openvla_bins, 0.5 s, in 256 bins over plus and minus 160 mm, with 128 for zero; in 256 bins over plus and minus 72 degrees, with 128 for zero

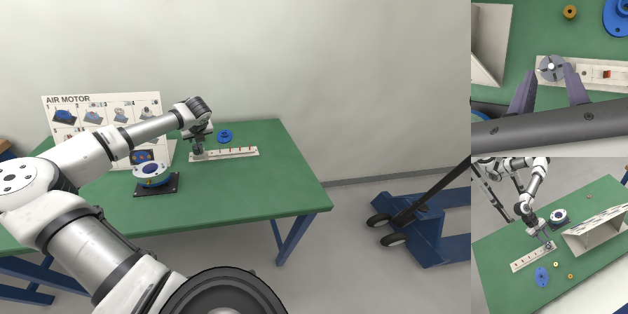R -164 -77 702, -24 25 94, 91 -28 31, 35. Camera 547, 0 -73 -69

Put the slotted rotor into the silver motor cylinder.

129 129 131 128 128 128 81
